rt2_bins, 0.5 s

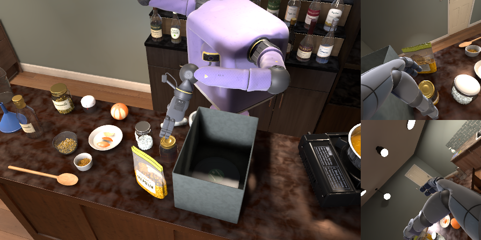R 369 -114 510, 37 93 10, 93 -36 -5, 83, tips 17 -11 104, 26 92 107, 7 92 107. L 571 354 171, 19 -27 -94, -62 -78 10, 83, tips 17 11 104, 26 -92 107, 7 -92 107. Camera 891 1082 988, -32 -63 -71, -88 48 -3

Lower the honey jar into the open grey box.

0 128 128 128 128 128 128 0 128 128 128 128 128 128 128 128 128 135 144 122 151 134 129 0 128 128 128 128 128 128 128 128 128
